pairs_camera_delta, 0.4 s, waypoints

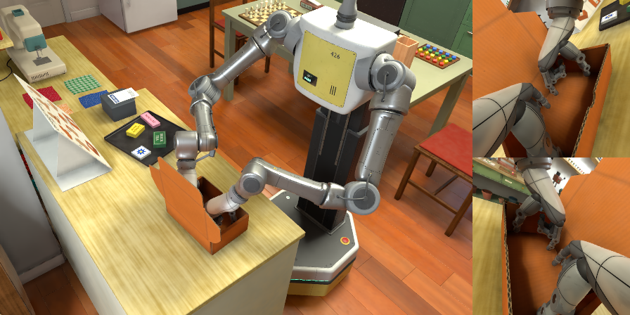R -145 174 1411, 3 74 67, -2 67 -74, 57, tips 10 1 134, 16 102 136, 7 47 80, -11 43 72. L -62 219 1354, -2 75 66, 99 -9 13, 59, tips 10 1 134, 16 -102 136, 7 -47 81, -11 -43 71. Camera 1096, 4 -74 -67

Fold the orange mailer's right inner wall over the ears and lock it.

R: position x=+1 y=+6 z=+14 rotation rx=-0.7 ry=-0.1 rz=+0.2 grip=-1 thumb thumb_x=+0 thumb_y=+0 thumb_z=+0 index index_x=-1 index_y=+0 index_z=+0 middle middle_x=+0 middle_y=+0 middle_z=+0 ring ring_x=+1 ring_y=-1 ring_z=+1 | L: position x=+3 y=+1 z=-1 rotation rx=-0.8 ry=-0.7 rz=-1.5 grip=+1 thumb thumb_x=-1 thumb_y=+1 thumb_z=+1 index index_x=+0 index_y=+1 index_z=+0 middle middle_x=+0 middle_y=+0 middle_z=+0 ring ring_x=+0 ring_y=+0 ring_z=+0
